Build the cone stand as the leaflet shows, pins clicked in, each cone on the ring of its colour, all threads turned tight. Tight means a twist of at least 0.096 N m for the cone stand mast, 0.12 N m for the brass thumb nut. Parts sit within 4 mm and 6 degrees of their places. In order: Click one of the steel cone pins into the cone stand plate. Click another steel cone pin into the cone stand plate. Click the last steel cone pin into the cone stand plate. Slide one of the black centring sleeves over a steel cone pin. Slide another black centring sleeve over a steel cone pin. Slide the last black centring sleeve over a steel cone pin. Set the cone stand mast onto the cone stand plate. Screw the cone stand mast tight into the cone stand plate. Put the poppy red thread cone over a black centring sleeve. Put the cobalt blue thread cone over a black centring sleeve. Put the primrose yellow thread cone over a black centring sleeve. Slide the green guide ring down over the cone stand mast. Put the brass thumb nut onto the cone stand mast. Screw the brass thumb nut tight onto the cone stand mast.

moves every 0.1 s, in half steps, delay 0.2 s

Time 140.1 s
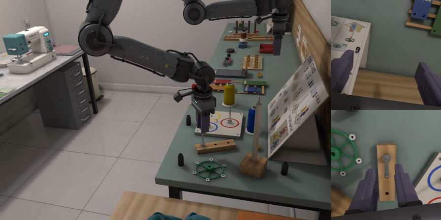C527 R527645489499600500467500595029e449548470 L619604585500600500527500596094e529558597

R498536499
R502520501
R502510501
hold
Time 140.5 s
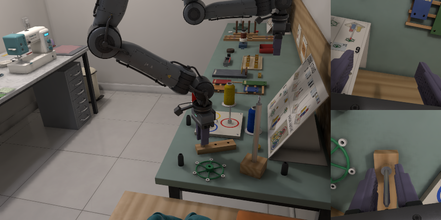C527 R527657489500600500468500595029e454550472 L619604585500600500527500596094e529558597

hold
R498500499500500500472
hold
hold
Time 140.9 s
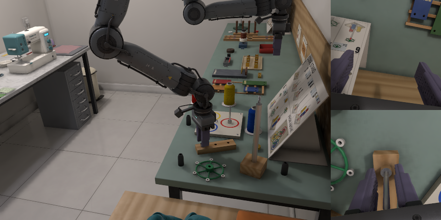C527 R527658489500600500468500595029e455551473 L619605585500600500527500596094e529558597

hold
hold
hold
hold
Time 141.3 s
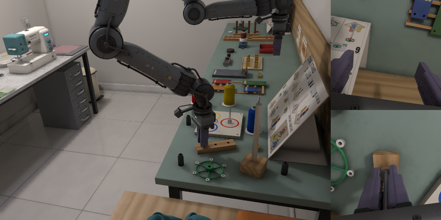C527 R527658489500600500468500595007e455551473 L619604585500600500527500596094e529558597

hold
R500498500
R500484500
R499466502
R497442510
R494426523
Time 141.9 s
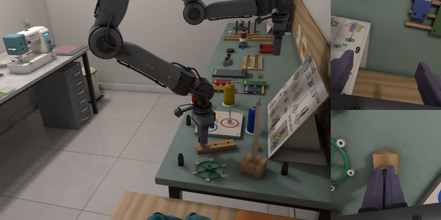C527 R527657489500600500467500595007e454550472 L619604585500600500527500596094e529558597

R484436550
R477458576
R472486594
R475510597
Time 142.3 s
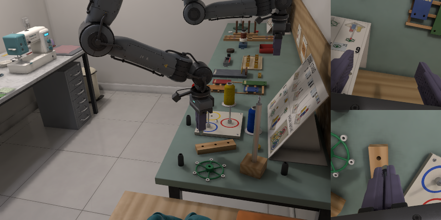C527 R525643495500600500467500595007e448547469 L619605585500600500527500596094e529558597

R487522600
R505524601
R527526597
R543526591
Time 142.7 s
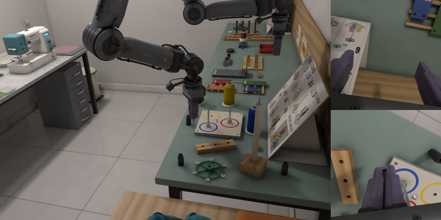C527 R520644516500600500468500595007e455551468 L618605585500600500527500596094e529558597

R558524583
R566520575
R565518564500500500500
R558516554
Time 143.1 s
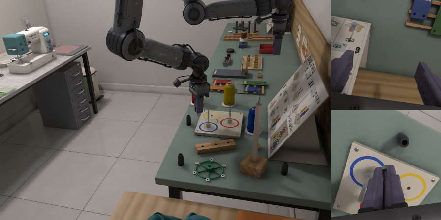C527 R529650536500600500468500595007e470556482 L618605585500600500527500596094e529558597

R539512538
R521506520
R510502509
R505502504
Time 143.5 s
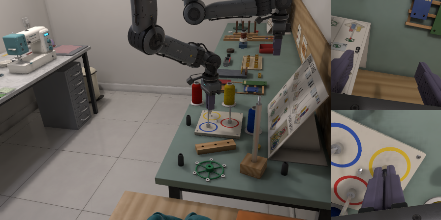C527 R541653548500600500467500595007e483556495 L619604585500600500527500596094e529558597

hold
hold
hold
hold
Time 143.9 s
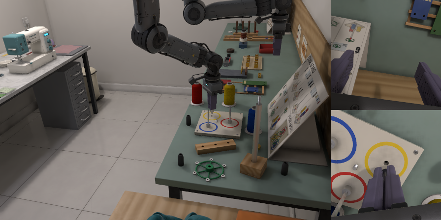C527 R543654550500600500468500595007e485556497 L619605585500600500527500596094e529558597

Re507504483
Re514506471
Re516506471
R500504500e514504479
R498512501e511502491
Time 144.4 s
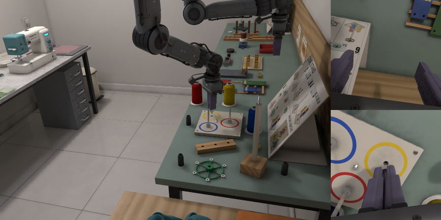C527 R543654550500600500467500595007e487556494 L619605585500600500527500596094e529558597

R498520499e510500503
R500524500e510498509
R500526500
R500528500
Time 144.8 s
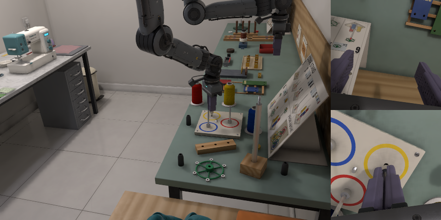C527 R542656550500600500468500595007e490557492 L618605585500600500527500596094e529558597

R500530500
R498528499
R498522499
R496506499
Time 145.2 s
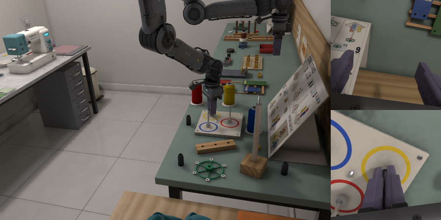C527 R543660550500600500468500595007e492556494 L618605585500600500527500596094e529557597

R496496499
hold
R498494499
hold
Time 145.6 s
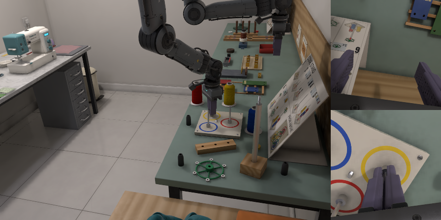C527 R543660550501600500467500595007e491557493 L619605585500600500527500596094e529558597

hold
R498494499499500502522
hold
hold
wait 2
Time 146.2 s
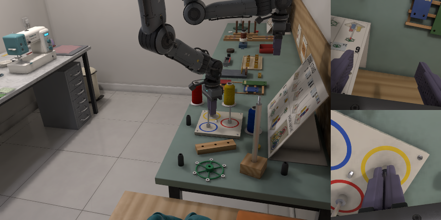C527 R543660550500600500467500595007e491556493 L619604585500600500527500596094e529558597

hold
R500494500 L495504496
R502478501501498498500 L482508491
R502454501501494498500 L459518482
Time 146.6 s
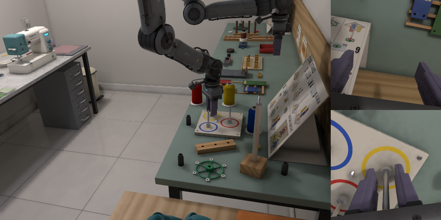C527 R542660550500600500467500595029e491556493 L619604585500600500527500596094e529558597

R502426499501492498500 L435530473
R507406496501488498500 L418538465
R515398492501486498500 L411542461
R529406477501486496510 L411542461
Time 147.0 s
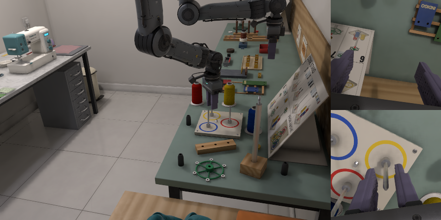C527 R543649550501600501464500593029e488557488 L610608582500600500527500596094e521558598

R547428457501488496500 L411542461
R563458437501490498500 L412542459
R570492428500492500500 L411542461
R571512424500494500500 L411542461500500500460
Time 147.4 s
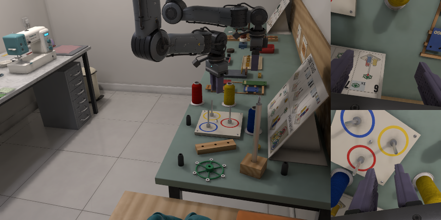C527 R549630544504600502455500589029e487558478 L590618573500600500527500596094e505556603

R573516423501496498500 L411542461500500500460
R576512422501494498500 L411542461500500500460
R576502422501490496500 L409542460
R575490424501488496500 L411542461
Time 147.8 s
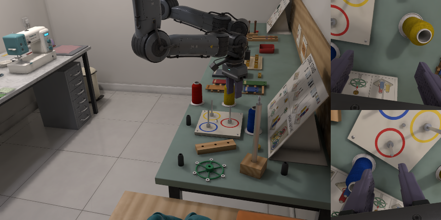C527 R564630528504600503450500587039e488558479 L571627564500600501527499596094e497553612

R573482423501488498500 L412540459498500501460
R573476425501486496500 L412540459498500501471
R564474420501486496500 L409542460
R553474413503486497500 L409542460
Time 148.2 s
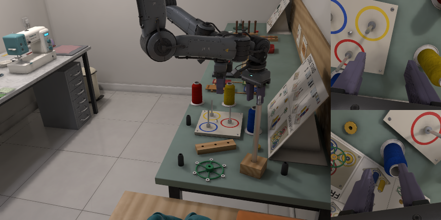C527 R581629511505600504443500582039e494558480 L551636555500600500526500596054e494551618

R541476406503488497500 L411540461
R528478400501490498500 L415538462
R516482397501490498500 L420536465
R506490396501490498500 L437528472
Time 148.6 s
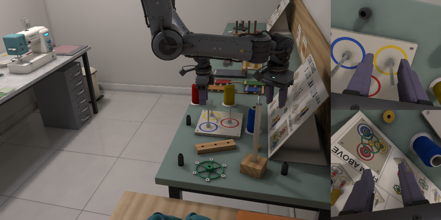C527 R593623492507599507435500576039e500557481 L531646547500600500527500596038e493551616

R497500393501492498500 L459518482
R493516400501490498500 L480510490
R492542410501488498500 L491504495
R491568429502488499500 L496502499
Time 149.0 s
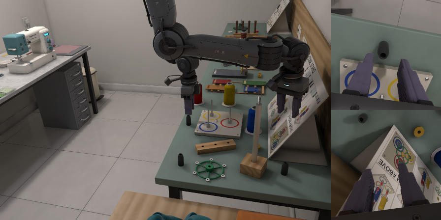C527 R595621468508599508429500571039e503557479 L517652541500600500526500596038e491551611

R490588454502490499500
R492596477501492498500 L500500500
R492592492501492498500
R492574498501494498500
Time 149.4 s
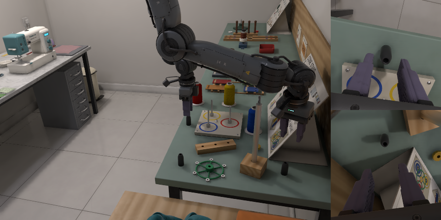C527 R593635453508599511423499564039e507556470 L516653540500600500527500596038e490551610

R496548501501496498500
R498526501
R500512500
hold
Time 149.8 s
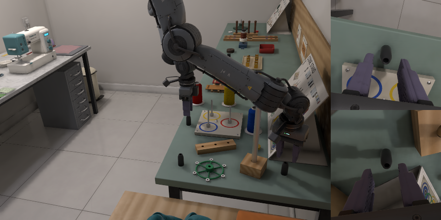C527 R591651452509599512420500560039e511554464 L516653540500600500527500596038e490551610

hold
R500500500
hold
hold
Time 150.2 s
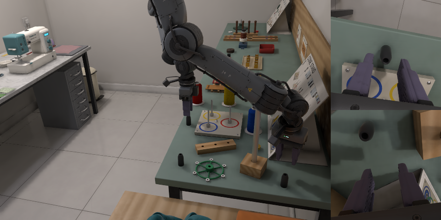C527 R591653452509599512420500560039e512553464 L516653540500600500527500596038e490551610

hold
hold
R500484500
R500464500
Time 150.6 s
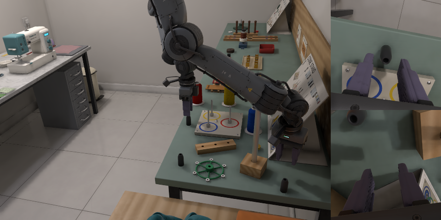C527 R591653452509599512420500560039e512553464 L516653540500600500527500596038e490551610

R499438502
R501416502
R502408501500498500500e480510540
R500410500
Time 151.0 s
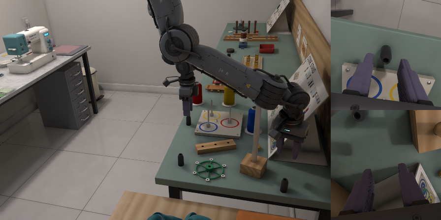C527 R591645452509599512420500560039e508555466 L516653540500600500527500596038e490551610

R498432499
R499456498
R500476500
R501488502
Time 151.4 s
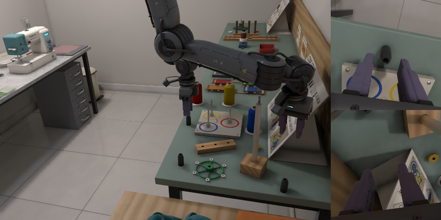C527 R591626452509599512420500560039e505556474 L516653540500600500527500596038e490551610

R502494501
hold
hold
hold
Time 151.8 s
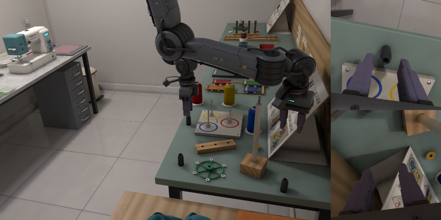C527 R591623452509599512420500560039e506556476 L516653540500600500527500596038e490551610

L500514500
L500528500
L500542500
L502548501
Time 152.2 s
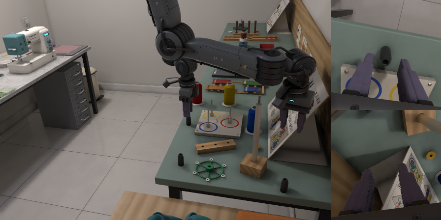C527 R591623452509599512420500560039e506556476 L516655540500600500527500596038e490551610

L502538501
L501522498
L500512500
L500506500500500500475
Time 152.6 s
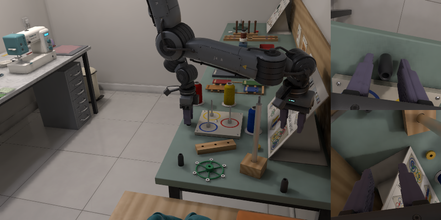C527 R591623452509599512420500560039e506556476 L516664540500600500527500596038e491552605

hold
hold
hold
hold
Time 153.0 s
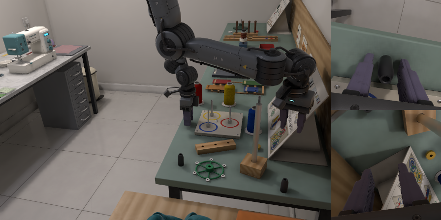C527 R591623452509599512420500560039e506556476 L516665540500600500527500596038e491552604

hold
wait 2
R499502498500502500500 L500498500
R498512493499506502500 L502484501500500500504
R494524484498510501500 L506464502
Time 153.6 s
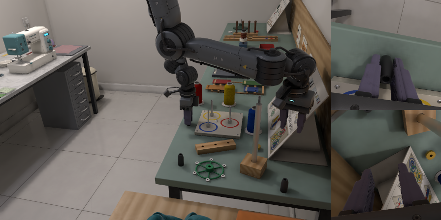C527 R591623452509599512420500560039e506556476 L516665540500600500527500596020e491552604

R492542471495518503500 L515436506
R487562459495526505500 L526416509
R485572450494536507500 L541412516
R484576448494542507500 L557418520
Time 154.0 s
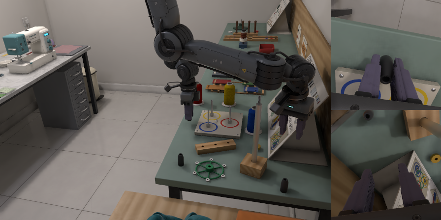C527 R590628448508599509425500566039e504556472 L517657541500600500527500596020e490551609

R484572452493546509500 L575440527
R485564456493546509500 L587462531
R491546466494534507500 L576480525
R492528477496522505500 L551494518
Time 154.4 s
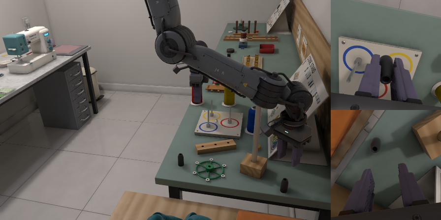C527 R586645437504600503449499586039e507555463 L529639545500600500527501596020e494551618

R493516488497514503500 L530500512
R497510495 L517500507
R501504498500502500500
R500500500
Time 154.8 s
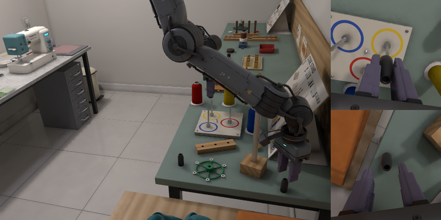C527 R585652432500600500467500594039e511553461 L542637549500600500527500596020e495551618

hold
hold
R500500500 L502510501
R500502500 L500520500
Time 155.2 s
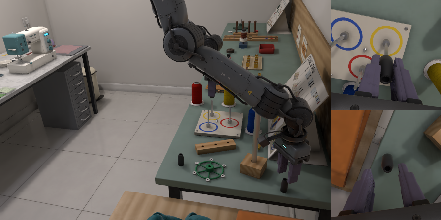C527 R584653431500600500468500595039e512553461 L542637550500600500527500596020e495551618

R500514500 L499526502
R498528499 L499530502
R499540502 L500544500
R497548503 L500558500
